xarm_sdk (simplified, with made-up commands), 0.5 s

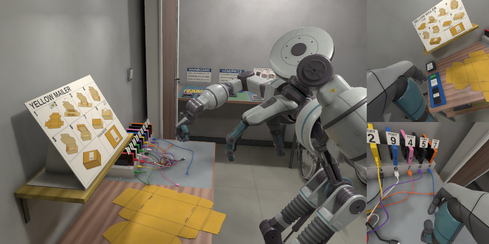R 566 -507 79, -4 27 -96, 48 -84 -25, 6, tips 24 39 133, 26 78 135, 9 55 93. L 458 449 479, 0 0 -100, -100 0 0, 119, tips 21 14 152, 30 -130 154, 6 -130 154. Base. Camera 730 1137 825, -9 -93 -35, -100 9 2
right.set_servo_cartesian([565.9, -507.5, 79.5, -165.2, -5.3, 28.1])
right.set_gripper_position(46)
right.move_thumb(24.4, 39.3, 133.5)
right.move_index(26.2, 77.7, 135.3)
right.move_middle(8.9, 54.6, 93.2)
left.set_servo_cartesian([458.0, 449.1, 478.8, 180.0, 0.1, -89.7])
left.set_gripper_position(850)
left.move_thumb(21.4, 13.5, 151.9)
left.move_index(29.9, -129.6, 153.6)
left.move_middle(5.8, -130.1, 154.5)
base.move(0.0, 0.0, 0.0)

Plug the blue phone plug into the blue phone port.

right.set_servo_cartesian([539.6, -397.9, 76.0, -171.5, -5.5, 48.9])
right.set_gripper_position(47)
right.move_thumb(24.9, 38.6, 133.5)
right.move_index(26.5, 77.8, 135.8)
right.move_middle(8.9, 54.7, 93.4)
left.set_servo_cartesian([457.9, 449.0, 478.9, 180.0, 0.1, -89.7])
